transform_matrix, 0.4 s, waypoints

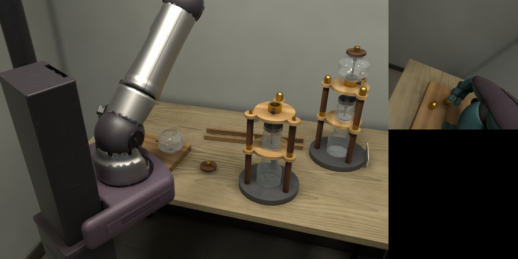R 227 359 123, 0 0 -100, -15 99 0, 38, tips 15 20 124, 24 73 125, 6 73 125, -10 40 66, -21 38 59. Base. Camera -327 -701 848, 56 64 -52, 74 -68 -3
matrix: -0.989 -0.147 0.002 0.227 -0.147 0.989 0.002 0.359 -0.002 0.001 -1.000 0.123; gripper: 0.038; thumb: 0.015 0.020 0.124; index: 0.024 0.073 0.125; middle: 0.006 0.073 0.125; ring: -0.010 0.040 0.066; little: -0.021 0.038 0.059
base: 0.000 0.000 0.000

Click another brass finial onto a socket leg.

matrix: -0.986 -0.168 0.002 0.205 -0.168 0.986 0.001 0.383 -0.002 0.001 -1.000 0.086; middle: 0.006 0.074 0.125; ring: -0.010 0.040 0.065
